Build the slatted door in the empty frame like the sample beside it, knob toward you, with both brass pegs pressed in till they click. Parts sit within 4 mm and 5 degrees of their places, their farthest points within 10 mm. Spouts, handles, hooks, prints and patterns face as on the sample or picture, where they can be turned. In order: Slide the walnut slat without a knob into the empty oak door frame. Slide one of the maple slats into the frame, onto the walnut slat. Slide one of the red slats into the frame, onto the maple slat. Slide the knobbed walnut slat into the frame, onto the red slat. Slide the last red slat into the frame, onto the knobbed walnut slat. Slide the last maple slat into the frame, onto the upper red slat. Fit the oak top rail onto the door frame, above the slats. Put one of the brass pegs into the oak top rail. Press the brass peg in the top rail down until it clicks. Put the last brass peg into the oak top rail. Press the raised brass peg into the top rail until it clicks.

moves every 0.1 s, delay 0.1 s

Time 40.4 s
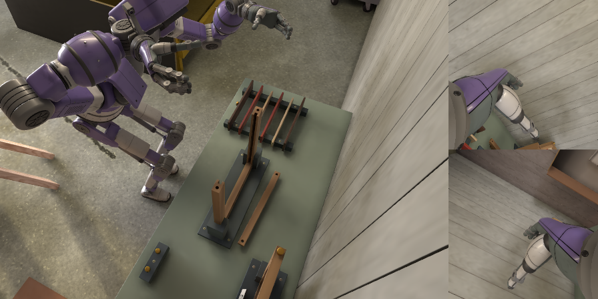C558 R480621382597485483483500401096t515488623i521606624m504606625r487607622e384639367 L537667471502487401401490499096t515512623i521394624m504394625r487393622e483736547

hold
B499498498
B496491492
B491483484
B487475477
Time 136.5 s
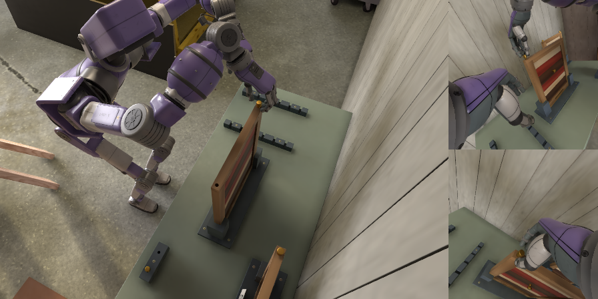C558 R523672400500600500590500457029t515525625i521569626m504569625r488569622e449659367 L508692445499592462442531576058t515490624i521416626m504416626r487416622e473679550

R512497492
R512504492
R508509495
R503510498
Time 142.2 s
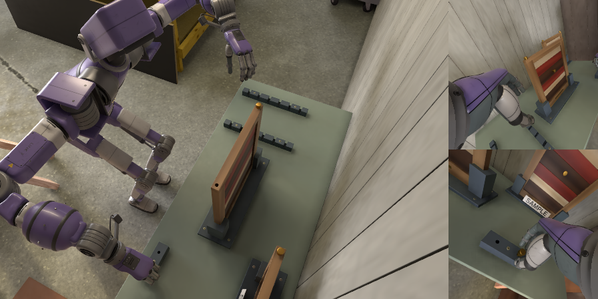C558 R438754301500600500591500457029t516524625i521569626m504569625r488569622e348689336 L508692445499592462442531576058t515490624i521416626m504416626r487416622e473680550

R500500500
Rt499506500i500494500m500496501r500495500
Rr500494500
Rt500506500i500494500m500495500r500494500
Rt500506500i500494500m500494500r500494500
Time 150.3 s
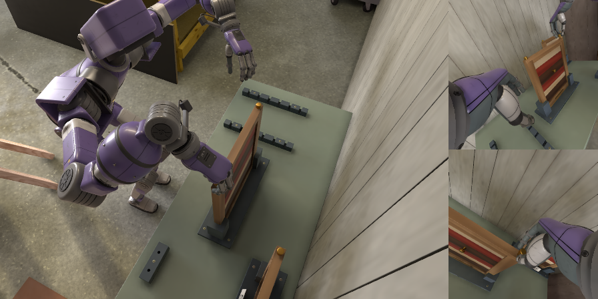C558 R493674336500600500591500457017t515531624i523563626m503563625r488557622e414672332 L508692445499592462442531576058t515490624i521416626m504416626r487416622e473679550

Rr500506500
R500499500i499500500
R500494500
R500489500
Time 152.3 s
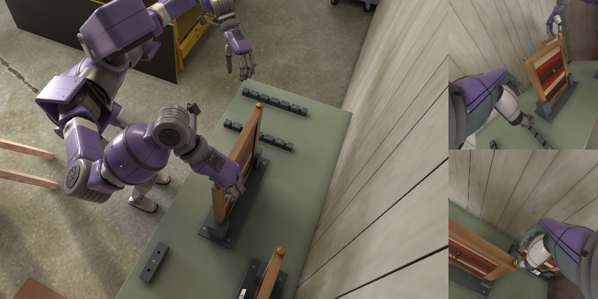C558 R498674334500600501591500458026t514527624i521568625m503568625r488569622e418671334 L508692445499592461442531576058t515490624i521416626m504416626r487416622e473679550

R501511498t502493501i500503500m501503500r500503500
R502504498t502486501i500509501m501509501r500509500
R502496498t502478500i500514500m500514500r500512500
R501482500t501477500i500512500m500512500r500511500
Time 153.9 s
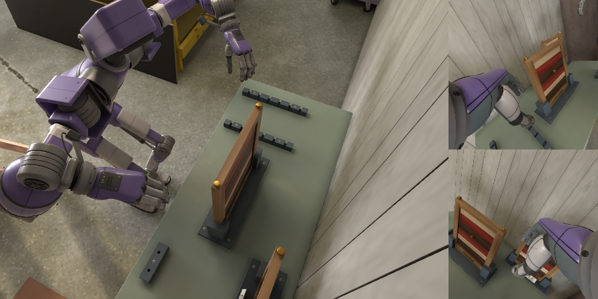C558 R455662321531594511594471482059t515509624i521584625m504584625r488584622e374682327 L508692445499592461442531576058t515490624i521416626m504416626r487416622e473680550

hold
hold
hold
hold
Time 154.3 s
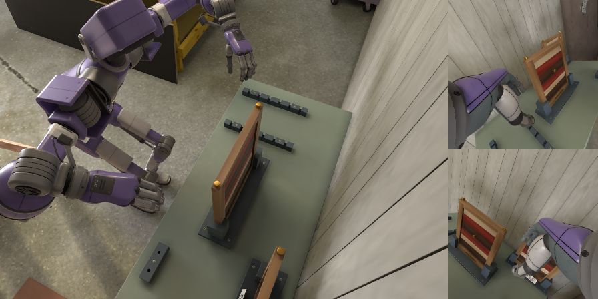C558 R453662321531594512594471484059t515509624i521584625m504584625r488584622e370682327 L508692445499592462442531576058t515490624i521416626m504416626r487416622e474680550

hold
hold
hold
hold
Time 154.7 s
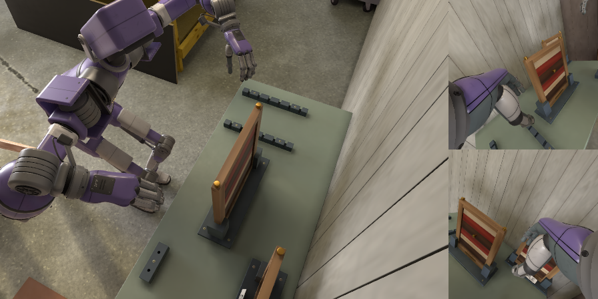C558 R453662321531594512594471483059t515509624i521584625m504584625r488584622e370682327 L508692445499592462442531576058t515490624i521416626m504416626r487416622e473680550

hold
hold
hold
hold
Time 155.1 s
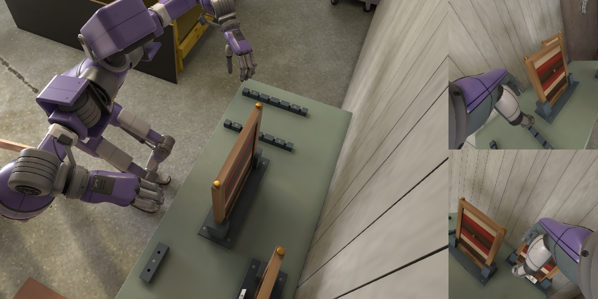C558 R453662321531594512594471483059t515509624i521584625m504584625r488584622e370682327 L508692445499592462442531576058t515490624i521416626m504416626r487416622e473680550

done
